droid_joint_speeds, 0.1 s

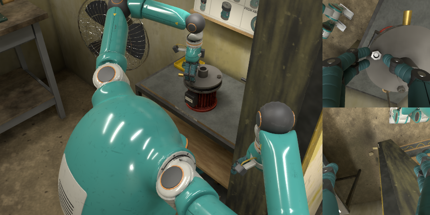R joints -46 97 115 134 -41 115 147, 182 -344 301, 0 0 -100, 0 100 0, 126, tips 0 -75 146, 12 74 147, -12 74 147. L joints 130 84 -97 119 -67 85 95, 411 242 190, -1 1 -100, 80 60 0, 20, tips 0 19 145, 12 -18 147, -12 -18 146. Torso joints 439. Base. Camera -272 -660 1024, 38 64 -66, 85 -53 -3

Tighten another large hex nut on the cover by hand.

[0.00, 0.00, 0.00, 0.00, 0.00, 0.00, 0.00, 0.00, 0.000, 0.000, 0.000, 0.000, 0.000, 0.000, 0.000, 0.000, 0.000, 0.12, 0.00, -0.26, 0.01, 0.00, -0.16, 1.97, 0.84, 0.000, 0.000, 0.000, 0.000, 0.000, 0.000, 0.000, 0.000, 0.000, 0.000, 0.000, 0.000, 0.00]
